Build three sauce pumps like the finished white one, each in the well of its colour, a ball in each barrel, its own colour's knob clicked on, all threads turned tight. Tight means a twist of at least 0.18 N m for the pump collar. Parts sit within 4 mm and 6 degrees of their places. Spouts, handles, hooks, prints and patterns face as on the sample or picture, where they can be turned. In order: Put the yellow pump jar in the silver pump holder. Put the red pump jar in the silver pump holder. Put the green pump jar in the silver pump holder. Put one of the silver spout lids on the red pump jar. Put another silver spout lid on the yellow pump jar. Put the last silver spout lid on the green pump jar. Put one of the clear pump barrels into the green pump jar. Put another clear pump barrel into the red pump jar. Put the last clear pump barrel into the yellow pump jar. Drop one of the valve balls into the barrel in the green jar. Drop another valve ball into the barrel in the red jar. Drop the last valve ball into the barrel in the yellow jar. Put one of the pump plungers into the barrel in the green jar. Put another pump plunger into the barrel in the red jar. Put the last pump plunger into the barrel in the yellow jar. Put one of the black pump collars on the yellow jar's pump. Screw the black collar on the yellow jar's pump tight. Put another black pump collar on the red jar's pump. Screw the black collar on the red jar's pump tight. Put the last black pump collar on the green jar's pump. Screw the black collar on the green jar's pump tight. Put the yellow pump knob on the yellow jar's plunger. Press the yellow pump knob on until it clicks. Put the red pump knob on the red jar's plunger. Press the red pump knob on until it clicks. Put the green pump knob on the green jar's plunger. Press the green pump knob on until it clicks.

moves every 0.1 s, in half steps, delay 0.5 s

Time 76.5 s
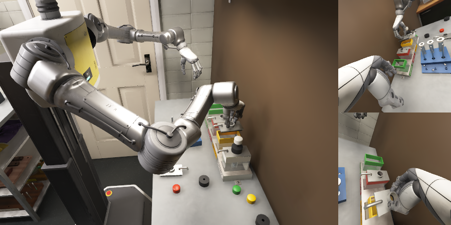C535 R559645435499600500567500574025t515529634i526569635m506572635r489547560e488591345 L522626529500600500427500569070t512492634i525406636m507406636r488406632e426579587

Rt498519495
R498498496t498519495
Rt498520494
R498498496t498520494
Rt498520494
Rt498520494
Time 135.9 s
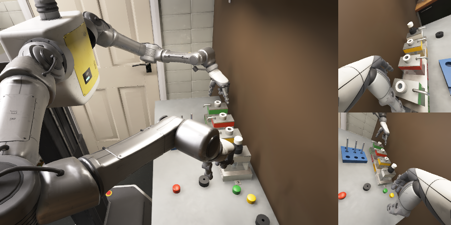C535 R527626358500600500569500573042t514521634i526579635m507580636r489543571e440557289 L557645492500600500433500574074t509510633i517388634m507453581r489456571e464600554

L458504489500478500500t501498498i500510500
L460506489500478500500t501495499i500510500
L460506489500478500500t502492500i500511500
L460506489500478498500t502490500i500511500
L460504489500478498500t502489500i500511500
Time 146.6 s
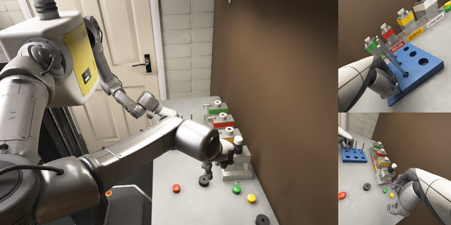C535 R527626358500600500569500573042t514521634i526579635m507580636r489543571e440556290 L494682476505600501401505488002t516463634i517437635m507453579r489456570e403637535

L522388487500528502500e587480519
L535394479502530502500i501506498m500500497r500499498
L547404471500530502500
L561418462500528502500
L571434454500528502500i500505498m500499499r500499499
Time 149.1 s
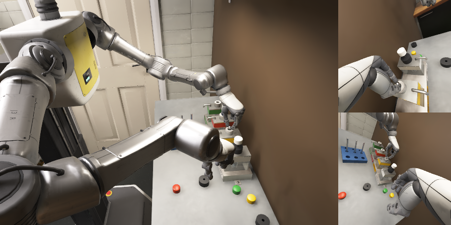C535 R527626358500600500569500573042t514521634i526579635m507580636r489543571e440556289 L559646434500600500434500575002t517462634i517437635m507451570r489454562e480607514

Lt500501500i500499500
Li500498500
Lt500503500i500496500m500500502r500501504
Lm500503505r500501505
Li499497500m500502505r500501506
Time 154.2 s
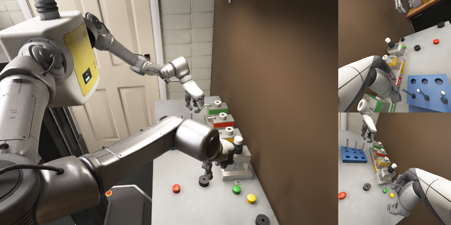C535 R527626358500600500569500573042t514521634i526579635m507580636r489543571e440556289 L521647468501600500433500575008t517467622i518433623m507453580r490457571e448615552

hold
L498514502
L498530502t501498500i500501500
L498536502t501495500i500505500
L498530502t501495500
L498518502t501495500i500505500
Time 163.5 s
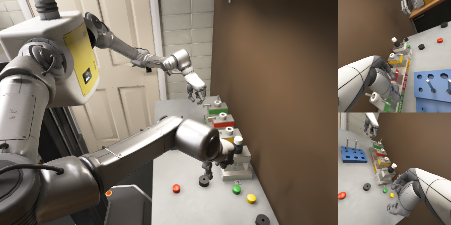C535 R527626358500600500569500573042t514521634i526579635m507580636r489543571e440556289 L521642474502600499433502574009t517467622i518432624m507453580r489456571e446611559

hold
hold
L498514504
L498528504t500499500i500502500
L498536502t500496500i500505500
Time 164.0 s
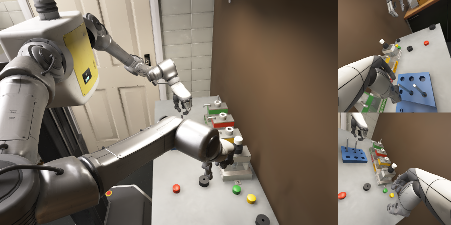C535 R527626357500600500569499573042t514521634i526579635m507580636r489543571e440556290 L507649467500600500433500575009t517467622i518432624m507453580r489456571e440617556

L498530502
L498520502t501496500i501505500
Lt501496500i501505500
Lt501496500i501505500
Lt500496500i500505500
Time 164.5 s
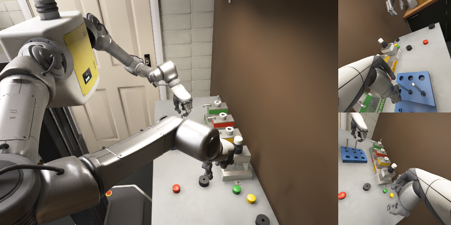C535 R527626358500600500569500573042t514521634i526579635m507580636r489543571e440556290 L507653468500600500433500575008t517467622i518433624m507453580r489456571e438618555

Lt500499500i500502499
Lt500494498i501506496m500500498r500500498
L498494502t501490496i502510494m500500496r500500497
L498468502t501489495i502511494r500500497
L500438502t501489496m500500497r500500497
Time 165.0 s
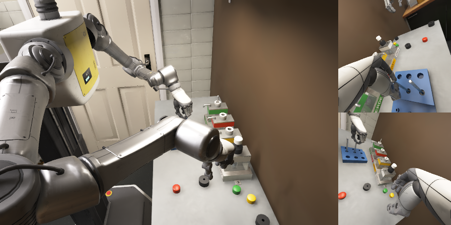C535 R527626358500600500569500573042t514521634i526579635m507580636r489543571e440556290 L507656467500600500433500575000t518461622i519440624m507453580r489456571e437619555

L512412502494500494500t501489496m500500497r500500497
L528402505488500490500t501489496m500500497r500500497
L550406508484500488500t501489496m500500497r500500497
L566416510482500485500t501489496m500500497r500499497
L580428510482500485500t501489496m500500497r500499497e534478501
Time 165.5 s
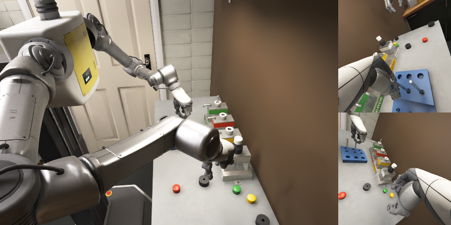C535 R527626358500600500569500573042t514521634i526579635m507580636r489543571e440556290 L507652468500600500433500575000t518460622i519441623m507453576r489456568e439617556

L588436511483500483500t500489496m500500497
L592444511483500483500t500489496m500500497r500499498
L594448511483498483500t500489496m500499498
L592460511483498483500t500489496r500499499
L586476511484500486500t500489496r500499499
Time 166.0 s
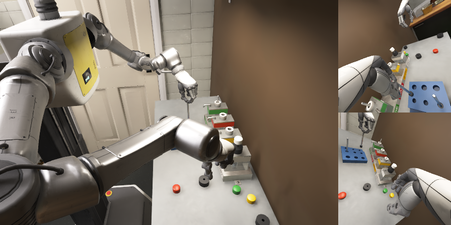C535 R527626358500600500569500573042t514521634i526579635m507580636r489543571e440556290 L519630468510599489434515574000t518460622i519441623m507452572r489456563e447610559

L562500510488500488500t500489496
L532520507492498492500t500489496
L508522502t500489496
L500508502498500498500t500489496
Lt500489496
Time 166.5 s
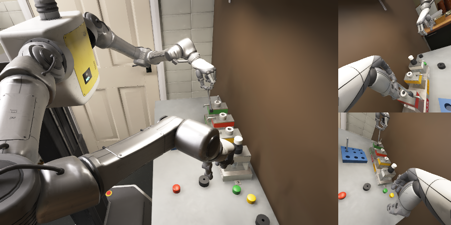C535 R527626358500600500569500573042t514521634i526579635m507580636r489543571e440556289 L544617470523594474437534570000t518460622i519441623m507452568r489454561e456605557

Lt500489496
L498502500t500489496
L502510498t500489496
L504516498t500489496
L500516500t500489496
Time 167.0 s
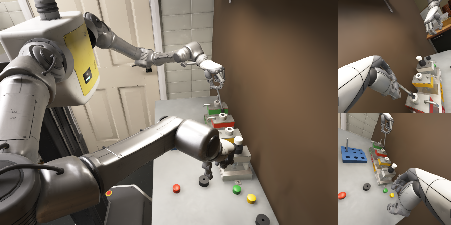C535 R527626358500600500569500573042t514521634i526579635m507580636r489543571e440556289 L551620471527591470439541568000t518460622i519441623m507451568r489454560e456607555

L496512504t500489496
L494506506t500489496
Lt500489496
L496498504t500489496
L494498504t500489496
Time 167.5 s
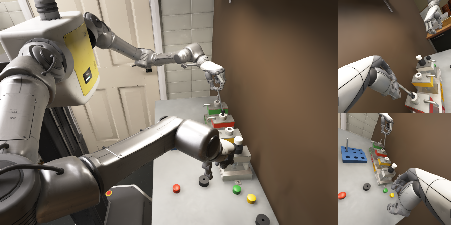C535 R527626358500600500569500573042t514521634i526579635m507580636r489543571e440556289 L552622470527591470439540568000t518460622i519441623m507451568r489454560e456608554

L496498504500500502500t500489496
L498496502504500504500t500489496
L504494494510500508500t500489496
L512494486516500512500t500489496
L519494481517500517500t500489496
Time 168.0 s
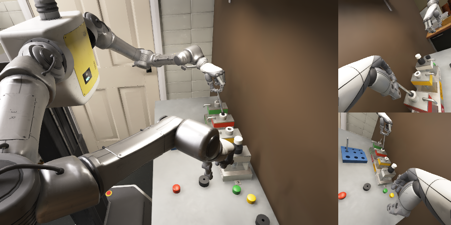C535 R527626358500600500569500573042t514521634i526579635m507580636r489543571e440556289 L552624471527591470439541568000t518460622i519441623m507451568r489454560e455608555

L519494477519500519500t500489496
L517494477519500517500t500489496
L517498479519500517500t500489496
L515502482516500514500t500489496
L512502486512500510500t500489497
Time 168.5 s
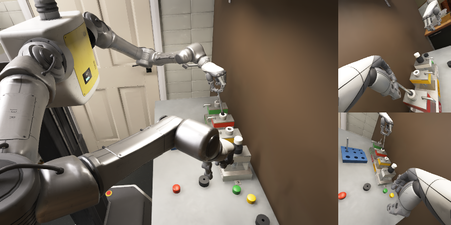C535 R527626358500600500569500573042t514521634i526579635m507580636r489543571e440556289 L553623469520595477436531571000t518460622i519441623m507451568r489454560e463604552

L506502494t500489497
Lt500489496
L496502502500500500500t500490496
Lt500490496
L498504502t500490496
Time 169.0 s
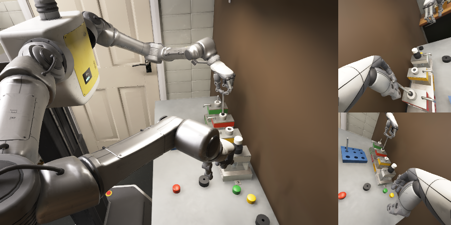C535 R527626357500600500569500573042t514521634i526579635m507580636r489543571e440556289 L557623464506599492434510574000t518460621i519441623m507451568r489454560e475596544

L500520500t500490497
L500540500500500500500t500490497
L498558502t500490497
L498568504t500489497
L498572504t500489496
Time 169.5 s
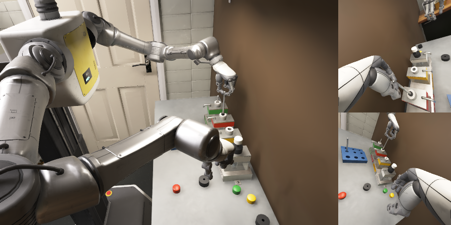C535 R527626358500600500569500573042t514521634i526579635m507580636r489543571e440556289 L558624463504600494433507574000t518460621i519441623m507451568r489454560e476595543

L498570502t500489496
L496562502t500489496
L496552504t499489497
L496532504t499489496
Lt499489496
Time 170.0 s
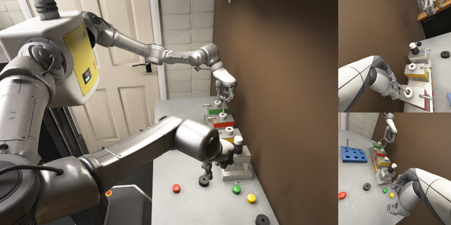C535 R527626357500600500569499573042t514521634i526579635m507580636r489543571e440556289 L558635463504600494433507574000t518460621i519441623m507451568r489454560e474601541

Lt499489496
L498504502t499489496
Lt500492497i502508496
Lt500497499i501503499
L496504502500498500500t500501500i499500500
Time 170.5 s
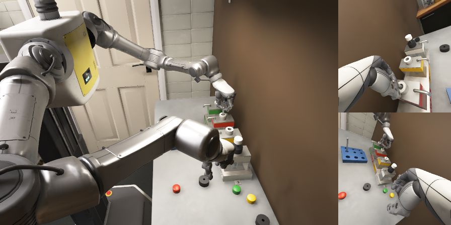C535 R527626358500600500569499573042t514521634i526579635m507580636r489543571e440556289 L558646463504600494433507574000t518460621i519441623m507451568r489454560e471604540

Li499499500
Lt500501500
Lt500501500i500499500
Lt500503500i500497500
Lt499504500i499495500
Lm500500501r500501501
L498494502t500501500m500501506r500502505
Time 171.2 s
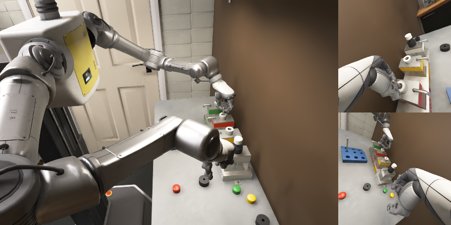C535 R527626358500600500569500573042t514521634i526579635m507580636r489543571e440556289 L558647463504600495433507574000t518461621i519440623m507451568r489454560e471605539

L498472502t500501500i500497500m500502508r500501507
L494446502500502500500t500501501m499501508r500500507
L476438503500506500500m499500506r500501506
L454448505502510500500
L428470506502512502500m500500502r500501503
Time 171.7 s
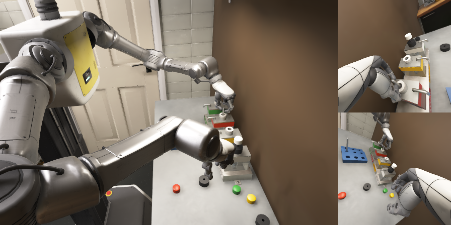C535 R527626358500600500569500573042t514521634i526579635m507580636r489543571e440556289 L558646463504600495433507574006t517465621i518434623m507452570r489455562e471605539

L406490505502514502500
L394510505502516502500m500500501
L394520505502516502500
L396528505504516504500
L396530503504518504500
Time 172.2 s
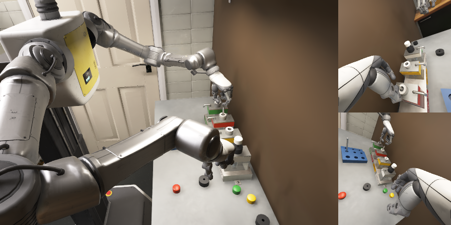C535 R527626358500600500569499573042t514521634i526579635m507580636r489543571e440556289 L550635464504600495437506577008t517466622i519432623m507453579r489456571e470601546

L396532505502518504500
L396534505502516504500
L396534505502516502500
L400532503502516502500
L416526503502514502500
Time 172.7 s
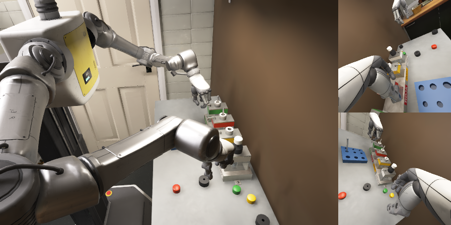C535 R527626358500600500569499573042t514521634i526579635m507580636r489543571e440556289 L524639464503600498448503586008t517466622i519432623m507453580r489456571e457605555

L436520502502510502500
L464510503502506502500
hold
hold
hold
